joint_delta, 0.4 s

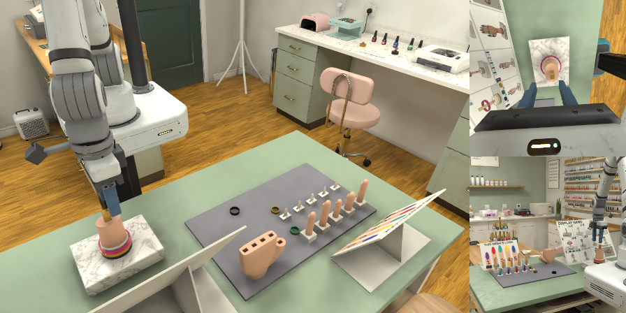R joints 19 19 124 0 36 72, 456 -137 1037, 0 -1 -100, -100 1 0, 45. Torso joints 601. Base. Camera 975 -215 1478, -66 48 -58, 59 81 0

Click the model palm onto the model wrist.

R438516451501535561501 B500500500
